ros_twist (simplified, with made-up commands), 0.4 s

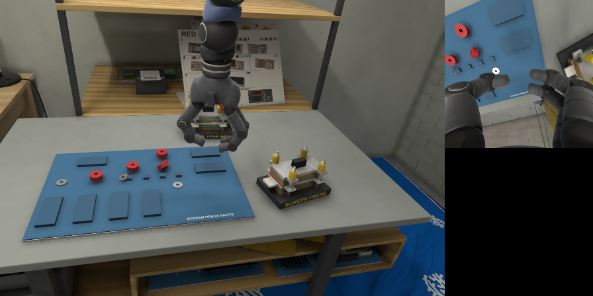R 697 -103 123, -1 0 -100, -72 -70 1, 34, tips 0 -29 159, 15 27 160, -15 27 160. Base. Camera 170 296 522, 66 -54 -52, -60 -80 7

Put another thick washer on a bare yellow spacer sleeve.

twist: {linear: {x: 0.060, y: 0.135, z: -0.136}, angular: {x: -0.01, y: 0.00, z: -0.20}}
gripper: {position: 0.034}
thumb: {thumb_x: 0.000, thumb_y: 0.000, thumb_z: 0.000}
index: {index_x: 0.000, index_y: 0.000, index_z: 0.000}
middle: {middle_x: 0.000, middle_y: 0.000, middle_z: 0.000}
cmd_vel: {linear: {x: 0.000, y: 0.000}, angular: {z: 0.000}}
